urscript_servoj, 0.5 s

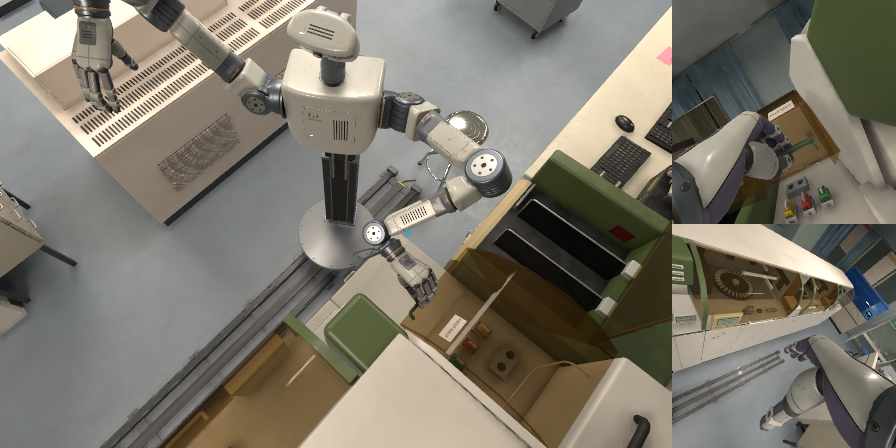R joints 10 136 34 71 129 -101 10, 354 -399 1723, 0 0 -100, 100 0 0, 96, tips 15 -12 123, 21 106 124, 4 106 125, -13 107 122, -28 104 102. L joints 116 40 -134 117 -151 105 -47, 602 333 1297, 53 46 -72, -41 -60 -69, 0, tips 16 -40 124, 21 -56 125, 4 -52 125, -12 -53 121, -28 -57 109. Torso joints 922. Base. Camera 886 158 2374, -40 -8 -91, -17 99 -1
servoj([0.1746, 2.3774, 0.6009, 1.2438, 2.2503, -1.7542, 0.1689]) # right
rq_move(0) # right
set_thumb([0.015, -0.012, 0.123]) # right
set_index([0.021, 0.106, 0.124]) # right
set_middle([0.004, 0.106, 0.125]) # right
set_ring([-0.013, 0.107, 0.122]) # right
set_little([-0.028, 0.104, 0.102]) # right
servoj([2.0285, 0.7058, -2.3332, 2.0387, -2.6430, 1.8340, -0.8118]) # left
rq_move(255) # left
set_thumb([0.016, -0.040, 0.124]) # left
set_index([0.021, -0.056, 0.125]) # left
set_middle([0.004, -0.052, 0.125]) # left
set_ring([-0.012, -0.053, 0.121]) # left
set_little([-0.028, -0.057, 0.109]) # left
set_torso([0.922])
set_base([0.000, 0.000, 0.0000])

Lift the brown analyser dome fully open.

servoj([0.1778, 2.3745, 0.5999, 1.2458, 2.2489, -1.7551, 0.1684]) # right
servoj([2.2927, 0.7674, -2.2337, 2.0060, -2.4562, 1.7561, -1.0842]) # left
set_thumb([0.019, -0.066, 0.111]) # left
set_index([0.020, -0.042, 0.119]) # left
set_middle([0.004, -0.046, 0.123]) # left
set_ring([-0.011, -0.050, 0.120]) # left
set_little([-0.027, -0.055, 0.108]) # left
